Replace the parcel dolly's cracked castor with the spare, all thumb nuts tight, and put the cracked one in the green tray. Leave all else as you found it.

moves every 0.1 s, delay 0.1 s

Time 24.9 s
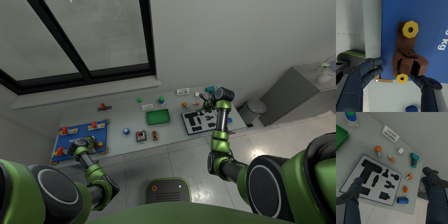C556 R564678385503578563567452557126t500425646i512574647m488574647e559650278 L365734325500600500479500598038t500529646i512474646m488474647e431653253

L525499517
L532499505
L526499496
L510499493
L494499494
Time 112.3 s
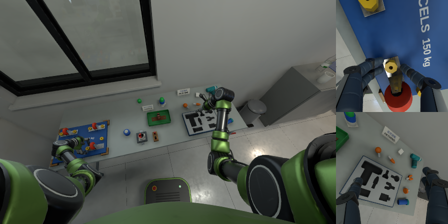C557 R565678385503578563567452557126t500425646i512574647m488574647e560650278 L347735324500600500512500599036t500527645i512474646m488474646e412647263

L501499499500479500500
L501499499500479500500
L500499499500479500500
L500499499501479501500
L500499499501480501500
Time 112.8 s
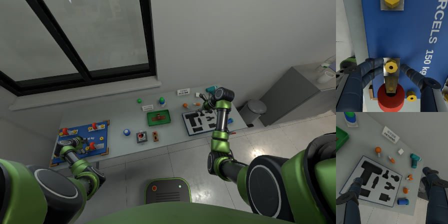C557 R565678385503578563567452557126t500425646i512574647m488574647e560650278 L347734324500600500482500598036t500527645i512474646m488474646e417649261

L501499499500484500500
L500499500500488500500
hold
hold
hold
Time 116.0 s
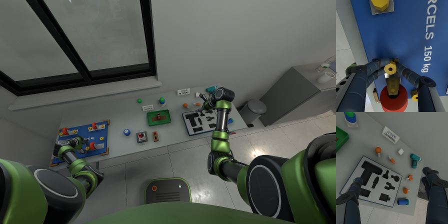C557 R565678385503578563567452557126t500425646i512574647m488574647e560650278 L347735324499600500500500600015t500516644i512487645m488482646e415648262

L503498498501508499500
L503498498500509499500
L503498498500509500500
L503498498500509500500
L503498498500508500500
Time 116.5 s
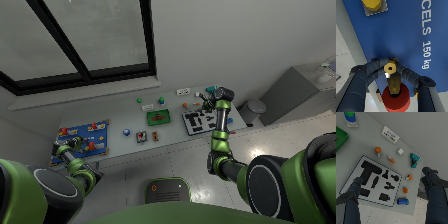C557 R565678385503578563567452557126t500425646i512574647m488574647e560650278 L347735324500600500510500599015t500516644i512486646m488482646e413647262

L502498498500508500500
L502498498500507500500
Li500527486
hold
hold
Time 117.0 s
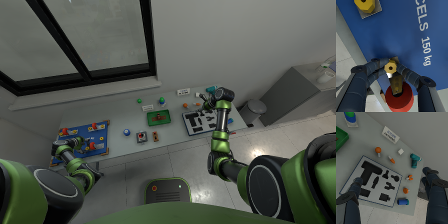C557 R565678385503578563567452557126t500425646i512574647m488574647e560650278 L347735324499600500520500598015t500516644i512485646m488483646e412647263

Lt500469481i500526487m500526487
Lt500484493i500513495m500513495
Lt500501500i500500501m500500501
Lt500501500i500499500m500498500
Lt500502500i500498500m500497500
Lt500502499i500496499m500497499
Lt500506500i500490500m500493500
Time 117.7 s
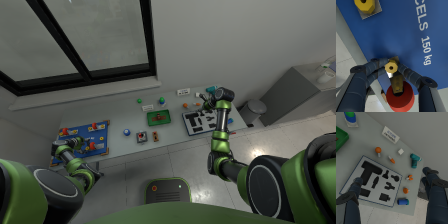C557 R565678385503578563567452557126t500425646i512574647m488574647e560650278 L347735324499600500521500598020t500520644i512483647m488481646e412647263

Lt500508501i500490500
Lt500506501i500493500
Lt500502501i500498500
hold
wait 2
L501492499
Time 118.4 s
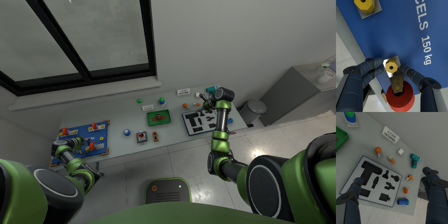C557 R565678385503578563567452557126t500425646i512574647m488574647e560650278 L347735324500600500521500598036t500527645i512474646m488474646e411647263

L501482499t500501500
L502467500
L503452501500499500500
L510451509500494500500
L522462519500487500500
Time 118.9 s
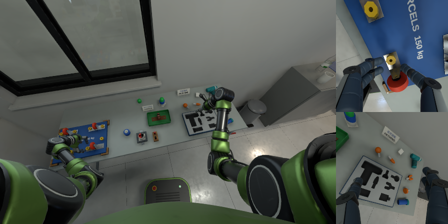C557 R565678385503578563567452557126t500425646i512574647m488574647e560650278 L348723324499600500520500598036t500527645i512474646m488474646e415648261

L532478529500482500500
L538489534500479500500
L539496537501477500500
L539501537501477500500
L533512530501480500500
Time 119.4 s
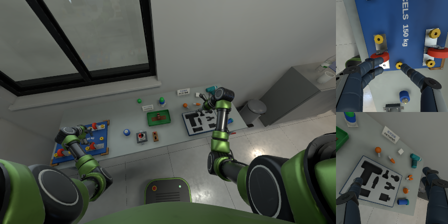C557 R565678385503578563567452557126t500425646i512574647m488574647e560650278 L361716337499600499493501600036t500527645i512474646m488474646e424651260

L522525520501487500500
L512532510501493500500
L505529504
L502520500
hold
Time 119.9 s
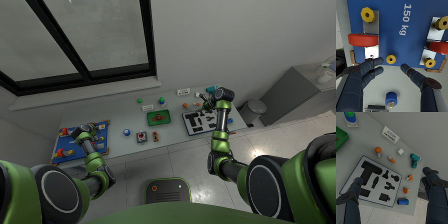C557 R565678385503578563567452557126t500425646i512574647m488574647e560650278 L368726344500600500478500598036t500528645i512474646m488474646e427651262

hold
L500500499
hold
hold
L500507499
L500515499
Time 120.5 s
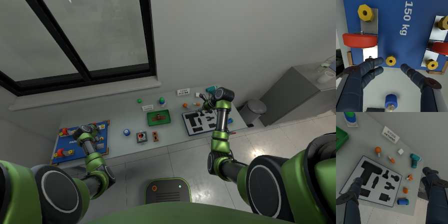C557 R565678385503578563567452557126t500425646i512574647m488574647e560650278 L368728344499600500478500598036t500528645i512474646m488474646e427651262

L500520498500500499500
L500520498
L500514498
L500507499
hold
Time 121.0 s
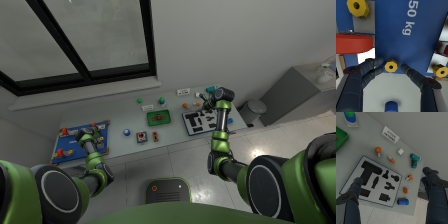C557 R565678385503578563567452557126t500425646i512574647m488574647e560650278 L368735343501600500478500598036t500528645i512474646m488474646e425650264

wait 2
Lt500496500i500504500m500503500
Lt500495500m500504500
Lt500495500i500504500m500504500
Lt500495500i500504500m500504500
Lt500495500i500504500m500504500
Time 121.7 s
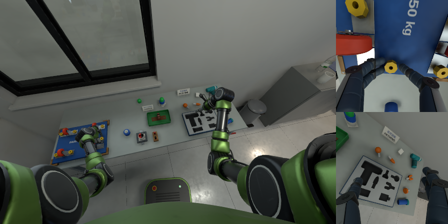C557 R565678385503578563567452557126t500425646i512574647m488574647e560650278 L368735343500600500478500598029t500523645i512477646m488478646e425650264

Lt500495500i500504500m500504500
Lt500495500i500504500m500504500
Lt500501500i500504500m500499500
Lt500498499i500501500m500501500
Lt500493497i500503498m500505498
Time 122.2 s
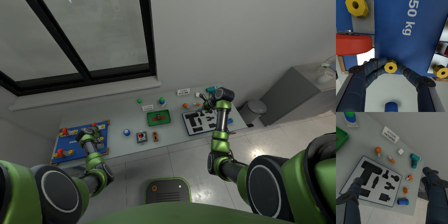C557 R565678385503578563567452557126t500425646i512574647m488574647e560650278 L368735343500600500478500598021t500519646i512482647m488480647e425650264

Lt500489496i500505498m500508498
Lt500492497m500506498
L501498499t500493498
L501491497500499500500
L502485494500497500500
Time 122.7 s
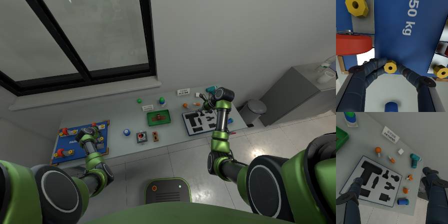C557 R565678385503578563567452557126t500425646i512574647m488574647e560650278 L368735343500600500478500598019t500517645i512482646m488480646e425650264

L503485485500492500500
L506490476500487500500
L507496470500484501500
L508498469500483501500
L507499473500485500500
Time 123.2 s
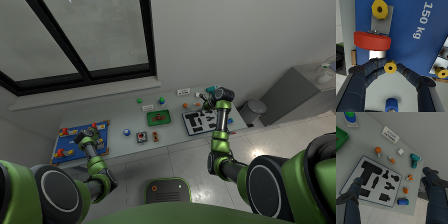C557 R565678385503578563567452557126t500425646i512574647m488574647e560650278 L369731337500600500466500594019t500517645i512482646m488480646e430653258

L505499479500489500500
L503500487500493500500
hold
hold
hold
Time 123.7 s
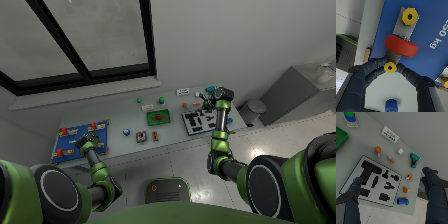C557 R565678385503578563567452557126t500425646i512574647m488574647e560650278 L371731329500600500452500588019t500517645i512482646m488480646e436654252

hold
L500501499499500498500
L499502499498500497500
L499503499498500497500
L499504499
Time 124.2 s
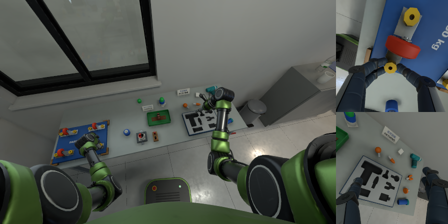C557 R565678385503578563567452557126t500425646i512574647m488574647e560650278 L371732329502600499452502588019t500517645i512482646m488480646e435654252

L500504499499500499500
L500504499500501500500
L500502499500508500500
L501501499500515500500
L501500499500521500500
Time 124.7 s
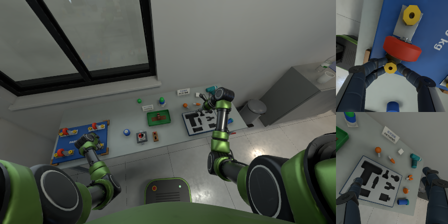C557 R565678385503578563567452557126t500425646i512574647m488574647e560650278 L371734329503600498456503590019t500517645i512482646m488480646e434654253

L501500499500522500500i500506498m500507498
L501500499500517500500t500492497
Lt500491497i500507498m500508498
Lt500490497
hold
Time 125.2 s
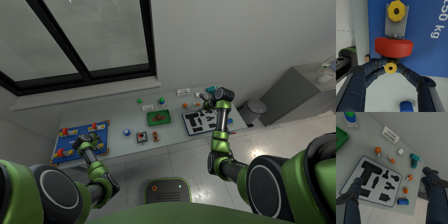C557 R565678385503578563567452557126t500425646i512574647m488574647e560650278 L371734329502600497478503597019t500517645i512483646m488481646e432653254

Lm500508497
hold
L501500499501500500500t500495498i500503499m500504499
L501499498503500502500t500500499i500500501m500500501
L502499497503500503500t500502500i500498500m500498500
L502500496t500503500i500497500m500497500
L502500495t500503500i500496500m500496500
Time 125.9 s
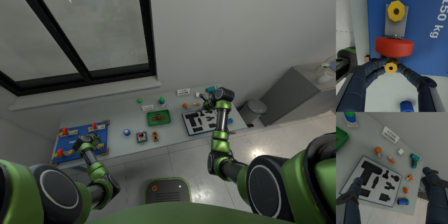C557 R565678385503578563567452557126t500425646i512574647m488574647e560650278 L371734329501600499478501598022t500520645i512482646m488480647e433654253

L502500495t500506500i500494500m500494500
L502499494t500506500i500495500m500496500
L502499494t500505500i500496500
L505499494t500503500
L511499493
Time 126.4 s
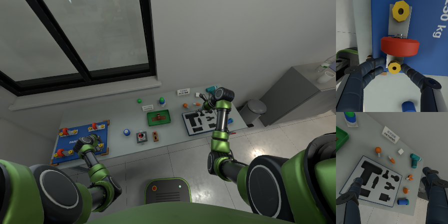C557 R565678385503578563567452557126t500425646i512574647m488574647e560650278 L372734327500600500478500598036t500528645i512475646m488474647e435654252

L516500490
L517500486t500498500
L513500481t500496499
L506500475t500494499
L495500475t500492499
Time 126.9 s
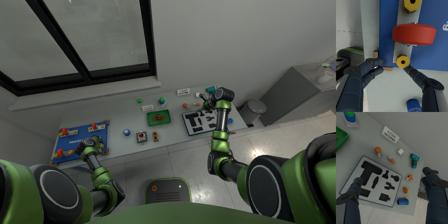C557 R565678385503578563567452557126t500425646i512574647m488574647e560650278 L377734323500600500478500598043t500534646i512474646m488474647e439655247

L482499482t500490499
L474499493t500492499
L473500506t500496500
L478501515t500501500
L485501521t500505501
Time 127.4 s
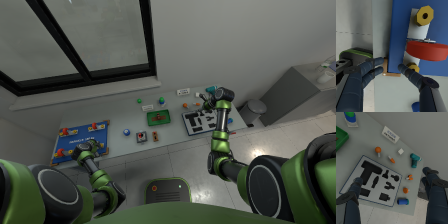C556 R564678385503578563567452557126t500425646i512574647m488574647e559650279 L372734319500600500479500598029t500520644i512474646m488474647e438655247

L496500523t500509502
L508500521t500512503
L518500514t500513503
L525500504t500511502
L524499494t500505501
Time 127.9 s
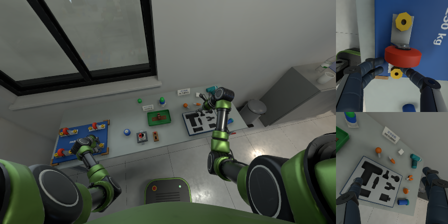C557 R565678385503578563567452557126t500425646i512574647m488574647e561650278 L371734326500600500478500598037t500528645i512474646m488474647e435654251

L521499487
L513499481t500498500
L505500476t500495500
L493500477t500493499
L482500484t500491499
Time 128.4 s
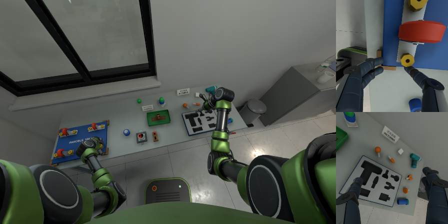C557 R564678385503578563567452557126t500425646i512574647m488574647e559650278 L377734321500600500479500598045t500536647i512474646m488474647e440655246

L473500493t500491498
L470500505t500496499
L476501515t500502501
L484501522t500506502
L496500524t500509503
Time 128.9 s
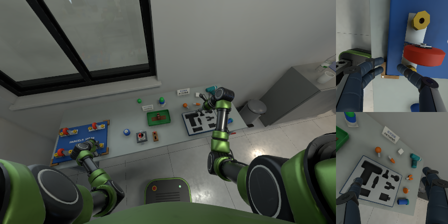C556 R564678385503578563567452557126t500425646i512574647m488574647e559650279 L370734320500600500479500598027t500518643i512474646m488474647e437655249

L509500522t500512503
L518499514t500512502
L524500503t500508501
L523499494
L519499487
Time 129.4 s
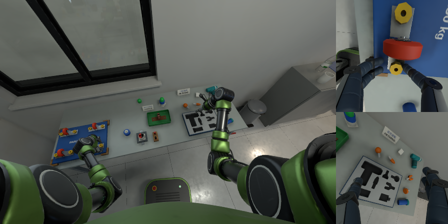C557 R565678385503578563567452557126t500425646i512574647m488574647e560650278 L373734326500600499478500598040t500531646i512474646m488474647e436654250

L513499481t500498500
L504500476t500495499
L493500477t500493499
L481500484t500491498
L473499494t500492499
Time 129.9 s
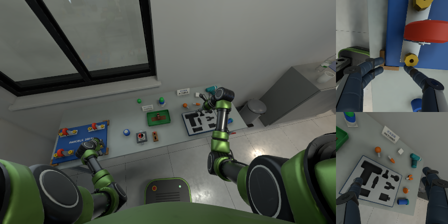C557 R564678385503578563567452557126t500425646i512574647m488574647e559650278 L377734319500600500479500598042t500533646i512474646m488474647e441655245

L472500505
L477501515
L484501522t500506501
L495500524t500510502
L508500522t500513503
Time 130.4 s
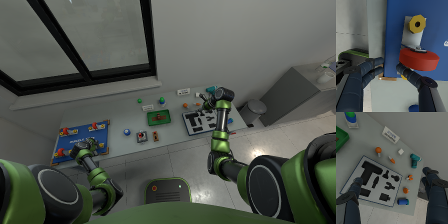C556 R565678385503578563567452557126t500425646i512574647m488574647e560650279 L369734321500600500479500598026t500517643i512474646m488474647e436654250

L518500514t500512503
L524500504t500508501
L523499494
L519498487t500501500
L513499481t500498500
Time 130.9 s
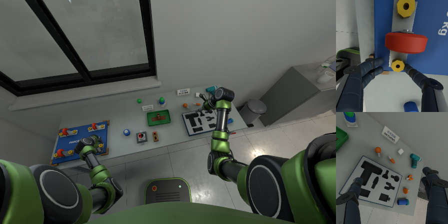C557 R564678385503578563567452557126t500425646i512574647m488574647e560650278 L374734325500600499478500598042t500533646i512474646m488474647e437654249

L504500476t500495500
L493500477t500493499
L481500484t500491499
L473500494t500491499
L471500506
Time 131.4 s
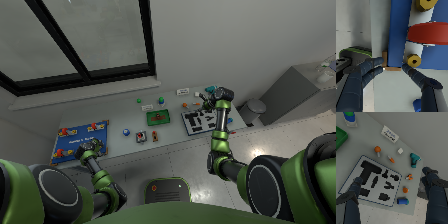C557 R564678385503578563567452557126t500425646i512574647m488574647e559650278 L376734318500600500480500598037t500528646i512474646m488474647e440655245

L476500515
L482500522t500505501
L493500526t500509502
L507500527t500511502
L514499521t500510502
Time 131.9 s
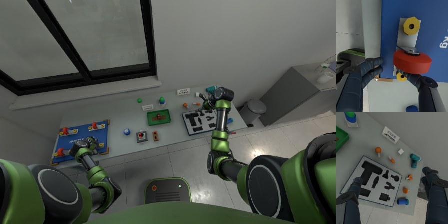C556 R565678385503578563567452557126t500425646i512574647m488574647e560650279 L368735324500600500478500598029t500521644i512474646m488474647e435654252

Lt500507501
L506498504t500502500
Lt500498500
hold
Lt500497500
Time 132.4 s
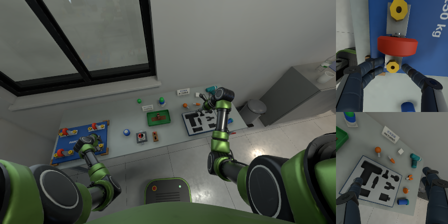C557 R564678385503578563567452557126t500425646i512574647m488574647e559650278 L371734328500600500478500598039t500530646i512474646m488474647e434654252

hold
hold
L510499499
L519500497
L524500489
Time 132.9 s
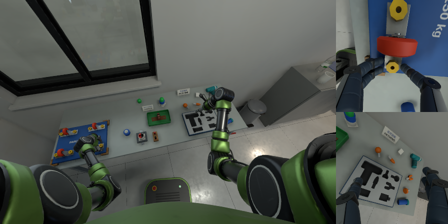C557 R565678385503578563567452557126t500425646i512574647m488574647e560650278 L372735328500600500478500598036t500527646i512474646m488474647e434654252

L522500481
L514499473
L505499470
L495500476
L488500485
